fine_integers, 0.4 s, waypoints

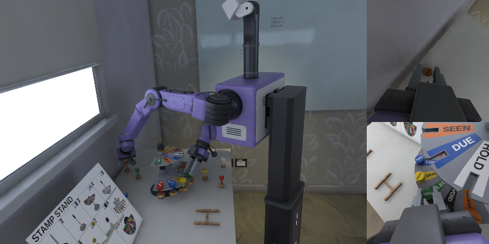R 266 189 109, 14 64 -75, 98 -22 0, 26. L 699 202 58, 50 -29 -82, -51 -86 0, 31. Base. Camera -434 1085 730, 59 -74 -31, -79 -60 -7
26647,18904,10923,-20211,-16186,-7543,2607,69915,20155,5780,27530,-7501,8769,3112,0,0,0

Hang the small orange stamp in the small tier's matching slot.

26712,18843,10666,-20207,-16198,-7580,4907,69813,20168,5898,27489,-7513,8886,12,-5,0,4
